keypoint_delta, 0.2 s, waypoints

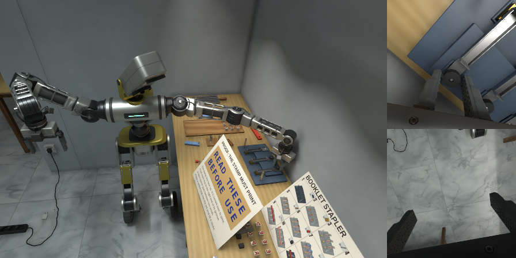R -562 685 700, 0 100 0, 99 0 16, 110. L 498 952 884, 0 100 0, -66 0 75, 31. Base. Camera 1009, 2 63 78, 100 -4 0

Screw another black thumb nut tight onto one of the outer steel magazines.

R500500500 L499503501503500489501500507 B500500500
